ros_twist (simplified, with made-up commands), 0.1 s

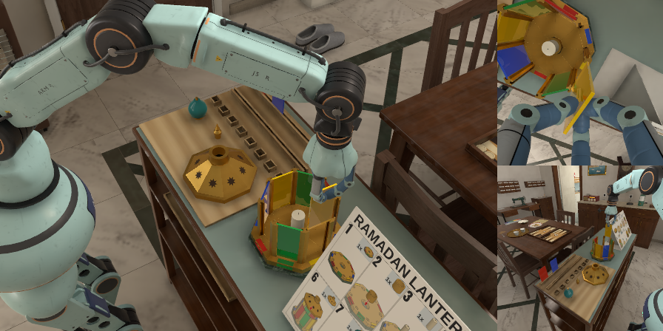R 475 -411 255, 1 2 -100, -6 -100 -2, 1, tips 0 -10 146, 6 5 145, -6 5 146. Base. Camera 29 -915 1052, 33 59 -74, 87 -50 -1

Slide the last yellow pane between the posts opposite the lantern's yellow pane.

twist: {linear: {x: 0.001, y: 0.000, z: -0.024}, angular: {x: 0.00, y: 0.00, z: 0.00}}
gripper: {position: 0.000}
thumb: {thumb_x: 0.000, thumb_y: 0.000, thumb_z: 0.000}
index: {index_x: 0.000, index_y: 0.000, index_z: 0.000}
middle: {middle_x: 0.000, middle_y: 0.000, middle_z: 0.000}
cmd_vel: {linear: {x: 0.000, y: 0.000}, angular: {z: 0.00}}
